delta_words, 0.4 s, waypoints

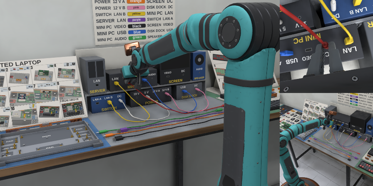R -61 266 1305, -33 56 76, -92 0 -40, 10. Camera 415, -1 24 97, 100 4 0

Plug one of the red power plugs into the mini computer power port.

R left 5 down 5 away 13 tipaway 0 close 10
